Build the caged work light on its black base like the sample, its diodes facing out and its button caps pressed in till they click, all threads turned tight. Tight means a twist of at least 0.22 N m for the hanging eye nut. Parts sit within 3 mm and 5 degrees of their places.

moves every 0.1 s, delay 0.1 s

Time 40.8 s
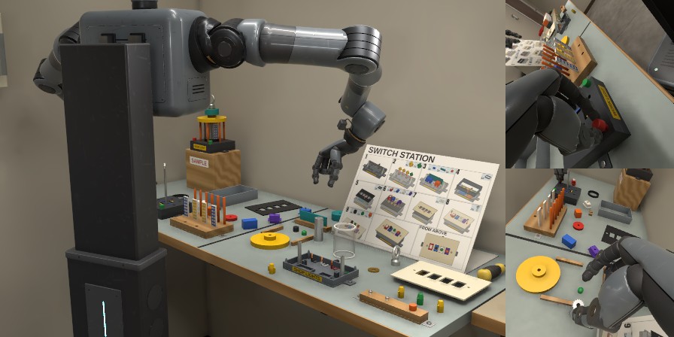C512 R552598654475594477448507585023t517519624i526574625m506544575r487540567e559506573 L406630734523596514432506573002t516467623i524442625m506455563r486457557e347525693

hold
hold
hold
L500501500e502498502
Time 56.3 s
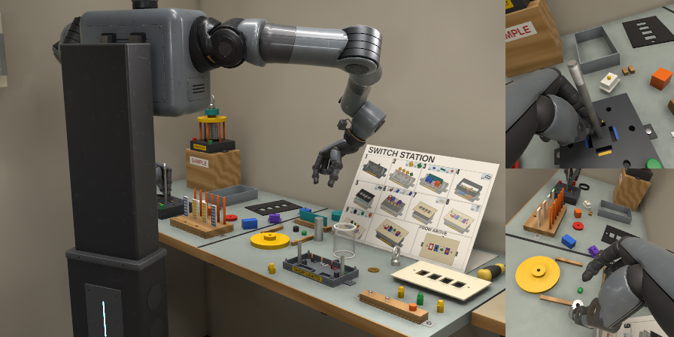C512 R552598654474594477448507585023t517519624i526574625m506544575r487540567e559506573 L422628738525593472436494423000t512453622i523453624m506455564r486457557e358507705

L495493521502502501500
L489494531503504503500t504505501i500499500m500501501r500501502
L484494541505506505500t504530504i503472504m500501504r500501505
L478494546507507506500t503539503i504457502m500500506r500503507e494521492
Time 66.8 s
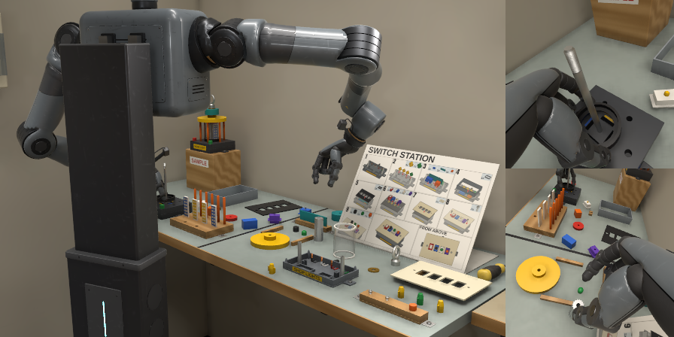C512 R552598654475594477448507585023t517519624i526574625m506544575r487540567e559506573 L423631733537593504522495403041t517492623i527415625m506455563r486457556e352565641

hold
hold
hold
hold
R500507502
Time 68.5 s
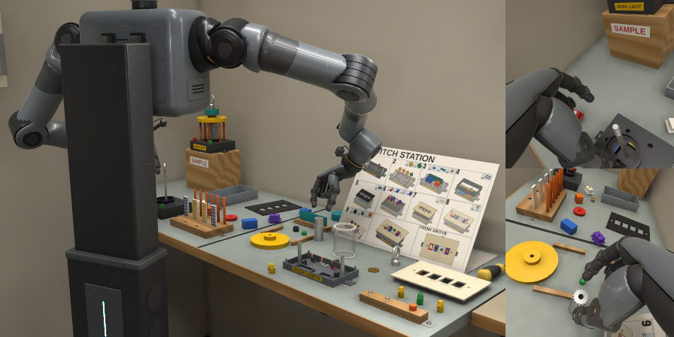C512 R551617657474594477448507585023t517519624i526574625m506544575r487540567e558521579 L415601739527596503523497403052t517500623i528407625m506456570r487459562e342557650

L488452511499500506500e493487521
L488452511499500505500m500500502e494487521
L488453511499500505500
L487453511499500506500
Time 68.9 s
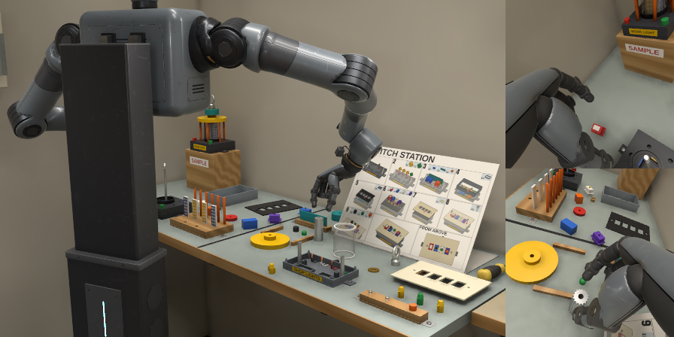C512 R551617657474594477448507585023t517519624i526574625m506544575r487540567e558521579 L409580743518598502524498403052t517500623i528407625m506456575r487460566e339551659

L487452511499500506500
L488453511499500506500
L488453511500500506500
L488453511500500505500e501481526
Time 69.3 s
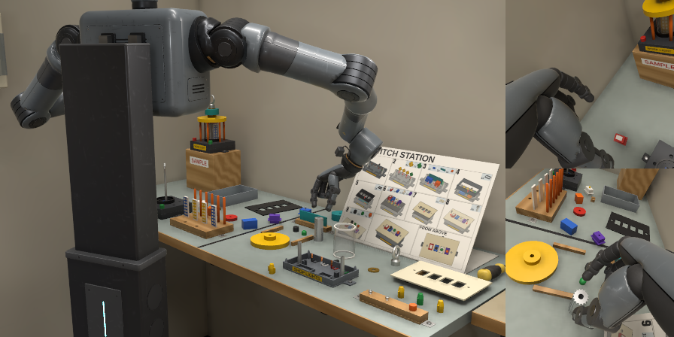C512 R551617657474594477448507585023t517519624i526574625m506544575r487540567e558521579 L403559748509600501524499403052t517500623i528407625m506456575r487460566e340545670

L488455510499500505500
L490461509499500505500
L492469507499500504500e499479517
L494478505500500503500e494478511
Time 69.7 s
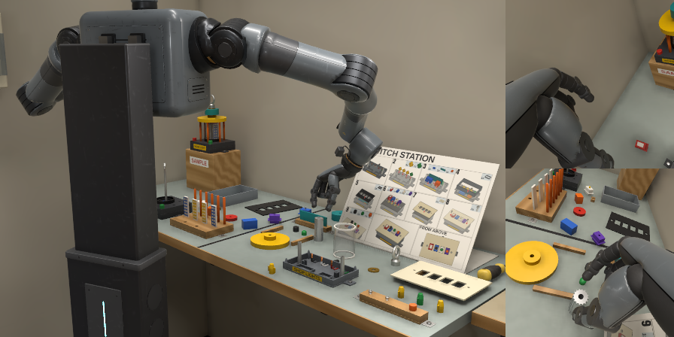C512 R551617657474594477448507585023t517519624i526574625m506544575r487540567e558521579 L398541752502600500524500403052t517500623i528407625m506456575r487460566e340536679

L496486503e494483506
L498493501e498492503
Le499497501
hold
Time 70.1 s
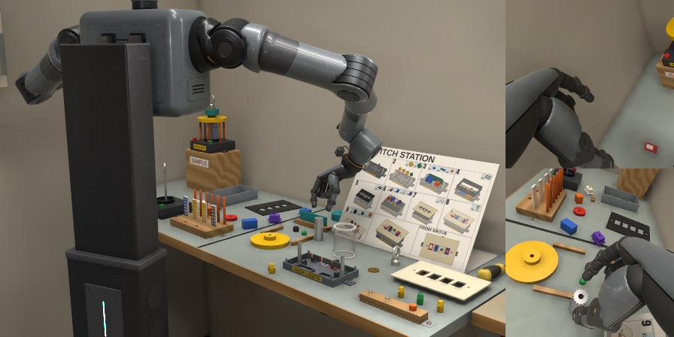C512 R551617657474594477448507585023t517519624i526574625m506544575r487540567e558521579 L396535753500600500524500403052t517500623i528407625m506456575r487460566e338532681

hold
R498508503
R497517505
R497520505
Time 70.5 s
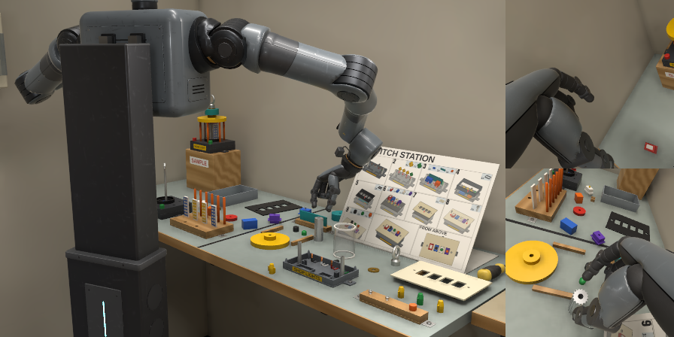C512 R550620658474594477448507585023t517519624i526574625m506544575r487540567e557524580 L397535753500600500524500403052t517500623i528407625m506456575r487460566e338532681

R499518503
R499516501
R499513500
R500507500
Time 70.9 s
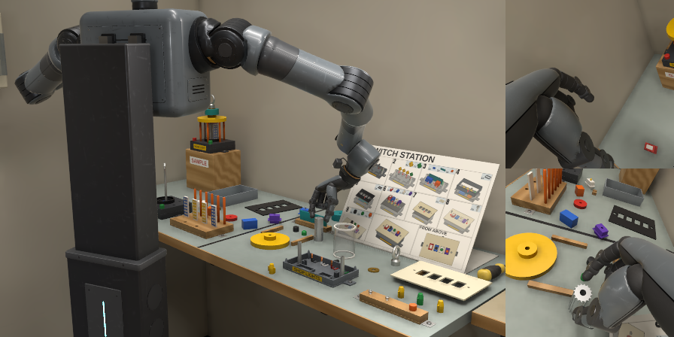C512 R550627659474594477448507585023t517519624i526574625m506544575r487540567e555530583 L397536754500600500524500403052t517500623i528407625m506456575r487460566e338532681

hold
hold
Rt500504500i499495500
Rt500507500i499493500
Ri499493500
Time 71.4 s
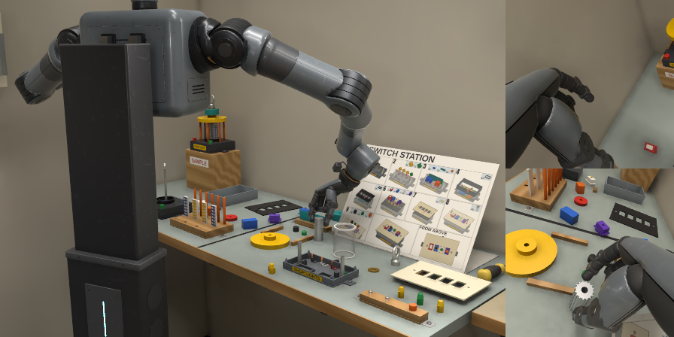C512 R550628659474594477448507585020t517521624i526571625m506544575r487540567e555530583 L397536753500600500524500403052t517500623i528407625m506456575r487460566e338532681

Rt500505500i499493499
Rt500504500i499493499
Rt500504500i500496500
Rt501503499i500496499
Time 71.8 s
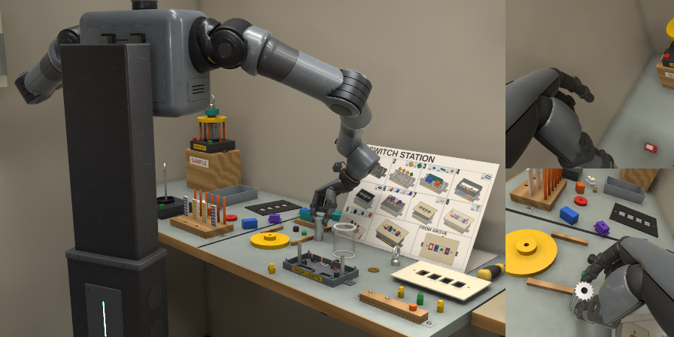C512 R550628659474594477448507585012t517526624i525564625m506544575r487540567e555530583 L397536753500600500524500403052t517500623i528407625m506456575r487460566e338532681

Rt501508498i499492497m500500498r500500498
Rt501512496i499487495m500500497r500500497 L500500500
hold
R500498500t502513497i499487496m500500497r500500497
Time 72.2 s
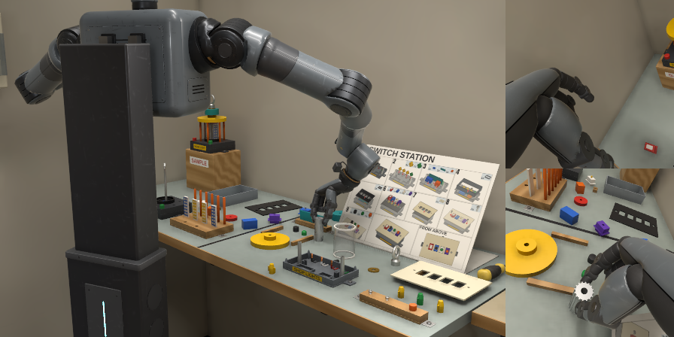C512 R550629659474594477448507585010t516527623i525563625m506544573r487540564e555530583 L397536753500600500524500403052t517500623i528407625m506456575r487460566e338532681

R500489500t503511498i499490497m500500497r500500497e504489499
R499479500t503507499i499494498m500500497
R497471502t503505499i500495499m500500497r500500497
R493468504m500500497
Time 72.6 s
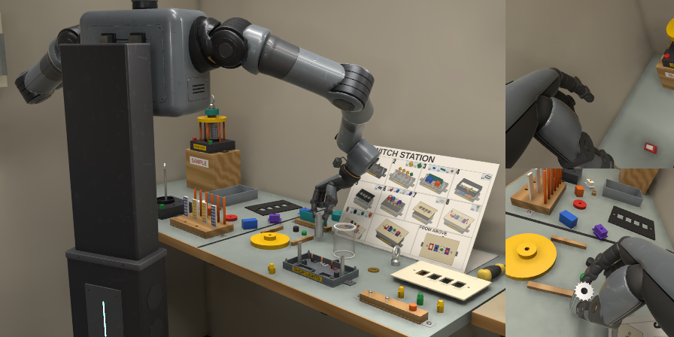C512 R550622659475594477448507585010t516527623i525563625m506544569r487540561e557524581 L397536754500600500524500403052t517500623i528407625m506456575r487460566e338531681

R482472511500501500500t502507499i499493498m500500497r500501498
R470480519500502500500t501508498i499491497m500500497r500501498
R462485525500502500500t501509498i499490497
R459485528500503500500t502511498i499489497m500501498r500501498
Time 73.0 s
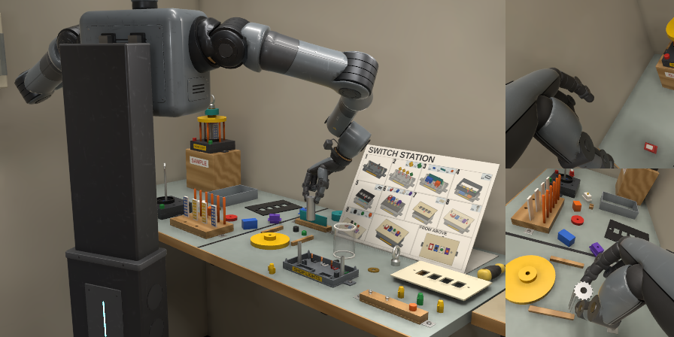C512 R540611665475594477450507586010t516527623i525563625m506544565r487541558e559520582 L397536753500600500524500403052t517500623i528407625m506456575r487460566e338531681

R457486528500503500500t503512497i499488496
R456486528500503500500t503513497i499487496r500501499e501504517
R457486527500503501500
R457485527501503501500
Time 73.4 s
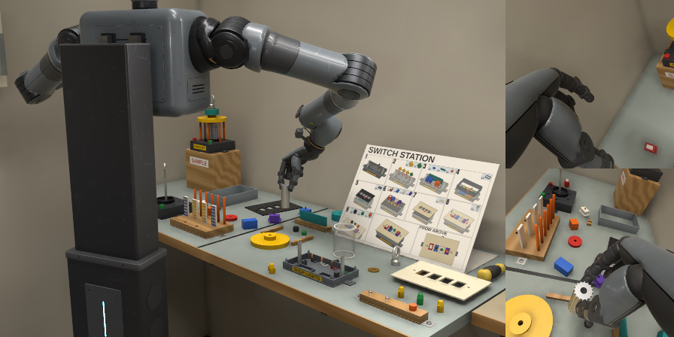C512 R521605677474594478453508588010t516528623i525563625m506545564r486542557e559522589 L397536753500600500524500403052t517500623i528407625m506456575r487460566e338532681

R457486527501503500500
R457486528500503500500
R457485528500503500500
R457486527
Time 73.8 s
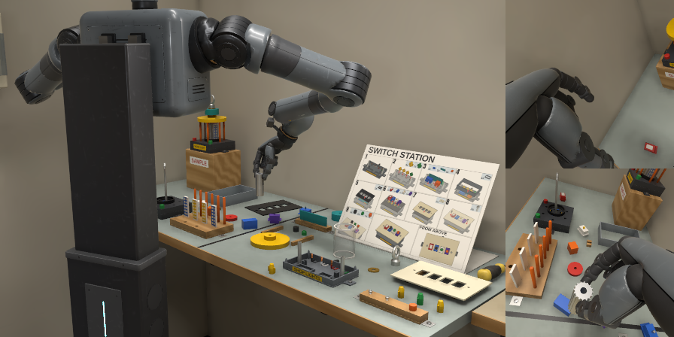C512 R502599689472594479457507590010t516527623i525563625m506545564r486543557e556529599 L397536753500600500524500403052t517500623i528407625m506456575r487460566e338532681

R457486528501503500500
R457486528
R457486527500503500500
R457486527500503500500e482511535
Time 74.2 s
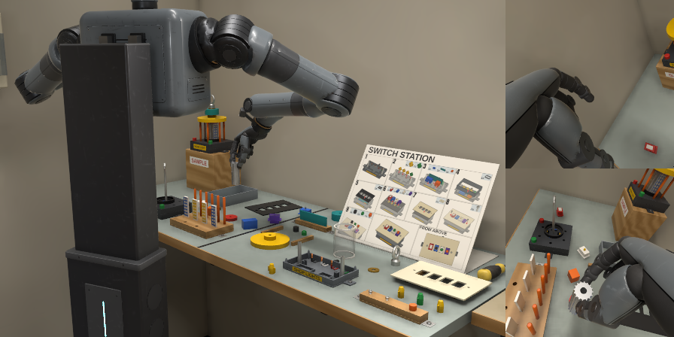C512 R482593702472594480460507591010t516527623i525563625m506545564r486543557e550536613 L397536753500600500524500403052t517500623i528407625m506456575r487460566e338532681

R457486527500503500500e480508536
R457486528501503500500
R457487527501503500500
R457486527501503500500
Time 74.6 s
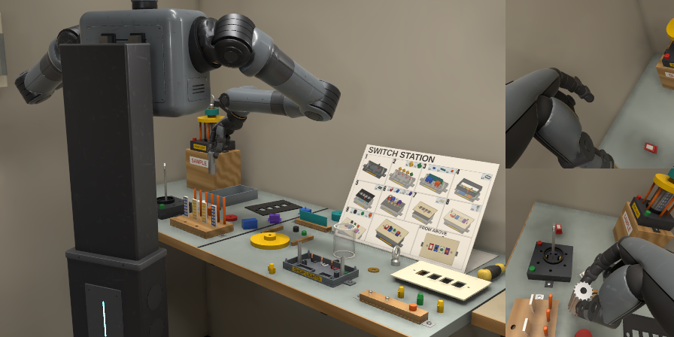C512 R463587714471594481464507593010t516527623i525563625m506545564r486543557e539540629 L397536754500600500524500403052t517500623i528407625m506456575r487460566e338532681

R457486527501503500500
R457486527500503500500
R458487527500503500500
R459487526501502500500
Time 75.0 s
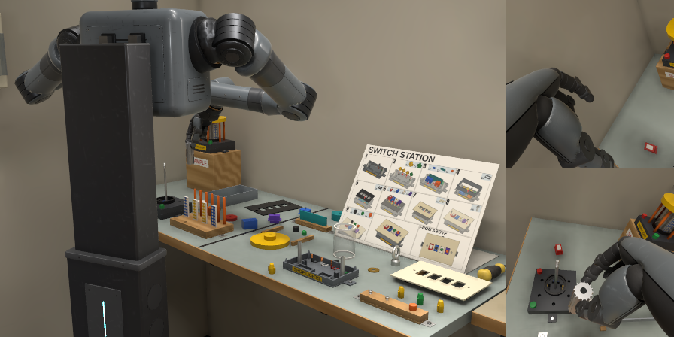C512 R444581726470594482468508595010t516527623i525563625m506545564r486543557e524539644 L397536753500600500524500403052t517500623i528407625m506456575r487460566e338532681

R464488523501502500500e469490525
R471490519501502500500e474490520
R480493513e481493513
R488495508
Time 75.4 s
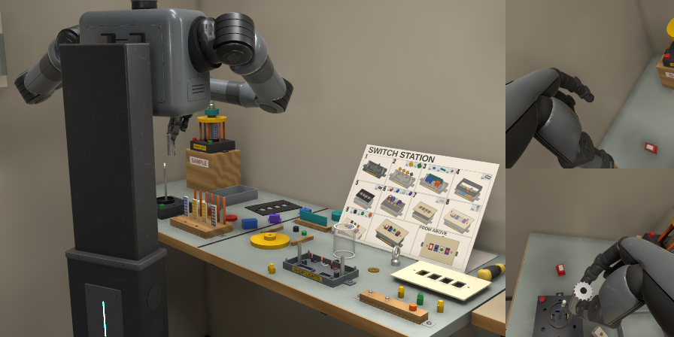C512 R429577735470594483471508595010t516527623i525563625m506545564r486543557e512535653 L396536754500600500524500403052t517500623i528407625m506456575r487460566e338532681

R495497503
R499499500500501501500
hold
hold
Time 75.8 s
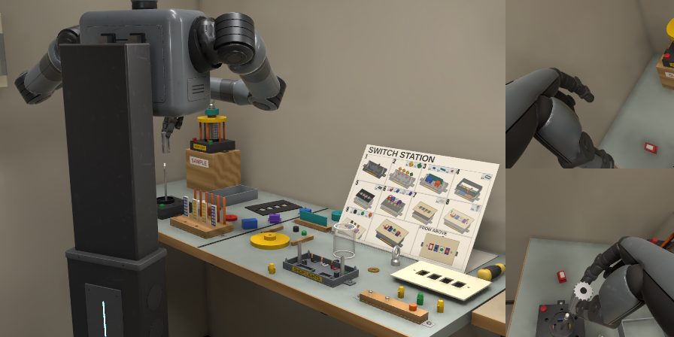C512 R427576737469594484472507596010t516527623i525563625m506545564r486543557e510535654 L396536754500600500524500403052t517500623i528407625m506456575r487460566e338532681

R499507497
R497515494
R497517494
R498514496
